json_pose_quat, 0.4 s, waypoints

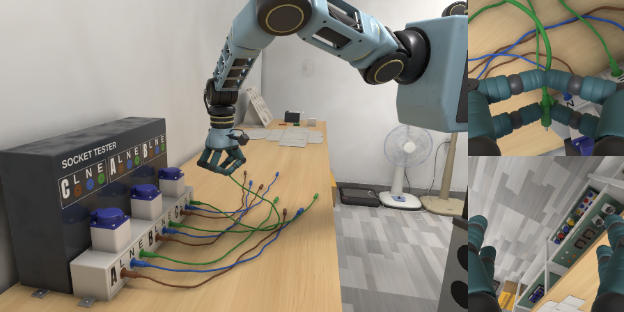R 345 -249 358, 0 0 -100, 0 100 0, 112, tips 19 -66 131, 19 66 131, -19 66 131, -19 -66 131. L 256 533 134, 0 -1 -100, -43 90 -1, 0, tips 19 5 108, 19 -7 109, -19 -10 107, -19 11 107. Base. Camera -565 738 416, 93 -27 -26, -27 -96 0
{"right": {"position": [0.345, -0.249, 0.358], "rotation": [0.001, 0.000, -1.000, 0.001], "gripper": 0.112, "thumb": [0.019, -0.066, 0.131], "index": [0.019, 0.066, 0.131], "middle": [-0.019, 0.066, 0.131], "ring": [-0.019, -0.066, 0.131]}, "left": {"position": [0.256, 0.533, 0.134], "rotation": [0.001, 0.222, -0.975, 0.003], "gripper": 0.000, "thumb": [0.019, 0.005, 0.108], "index": [0.019, -0.007, 0.109], "middle": [-0.019, -0.010, 0.107], "ring": [-0.019, 0.011, 0.107]}, "base": [0.000, 0.000, 0.000]}

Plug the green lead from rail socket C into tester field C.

{"right": {"rotation": [0.000, 0.000, -1.000, 0.001]}, "left": {"position": [0.177, 0.634, 0.167], "rotation": [0.002, 0.375, -0.927, 0.000], "thumb": [0.019, -0.003, 0.101], "index": [0.019, 0.006, 0.097], "middle": [-0.019, 0.001, 0.098], "ring": [-0.019, -0.001, 0.098]}}
